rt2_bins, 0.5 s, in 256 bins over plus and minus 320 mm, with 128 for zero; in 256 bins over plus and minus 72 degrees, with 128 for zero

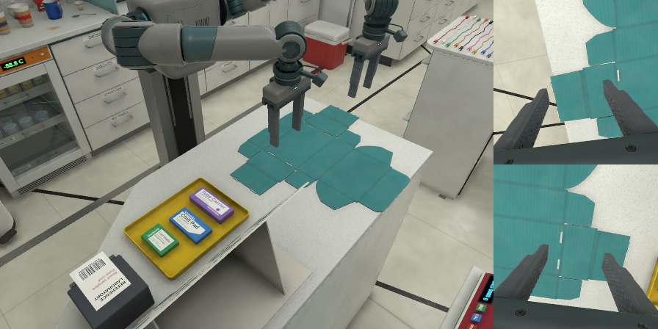R 704 -106 147, -2 6 -100, 6 -100 -6, 79. L 695 243 143, 0 -5 -100, 5 -100 5, 79. Base. Camera 1212 -675 718, -57 48 -67, 66 75 -2

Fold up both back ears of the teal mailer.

0 140 126 116 129 128 128 98 137 114 117 127 128 129 98 128 128 128
